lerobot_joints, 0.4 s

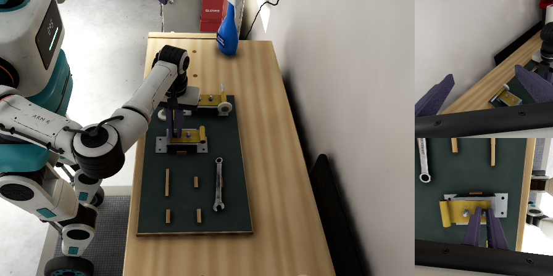R joints 91 34 -88 100 -89 92 167, 460 -130 958, 0 0 -100, -98 18 0, 12. L joints 56 48 -11 134 -109 83 17, 476 154 1256, 76 -55 -34, -62 -77 -15, 128. Torso joints 378. Base. Camera 466 -831 1747, 8 65 -76, 100 -6 5
{"right_j1.pos": 90.8, "right_j2.pos": 33.6, "right_j3.pos": -88.5, "right_j4.pos": 99.7, "right_j5.pos": -89.3, "right_j6.pos": 91.8, "right_j7.pos": 166.5, "right_grip.pos": 10, "left_j1.pos": 56.2, "left_j2.pos": 47.7, "left_j3.pos": -10.6, "left_j4.pos": 134.1, "left_j5.pos": -109.3, "left_j6.pos": 82.6, "left_j7.pos": 17.2, "left_grip.pos": 100, "t1.pos": 378.2, "forward.pos": 0.0, "left.pos": 0.0, "turn_left.pos": 0.0}

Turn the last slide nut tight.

{"right_j1.pos": 90.7, "right_j2.pos": 33.6, "right_j3.pos": -88.5, "right_j4.pos": 99.7, "right_j5.pos": -89.3, "right_j6.pos": 91.8, "right_j7.pos": 166.1, "right_grip.pos": 21, "left_j1.pos": 56.2, "left_j2.pos": 47.7, "left_j3.pos": -10.6, "left_j4.pos": 134.1, "left_j5.pos": -109.3, "left_j6.pos": 82.6, "left_j7.pos": 17.2, "left_grip.pos": 100, "t1.pos": 378.2, "forward.pos": 0.1, "left.pos": 0.0, "turn_left.pos": 0.0}
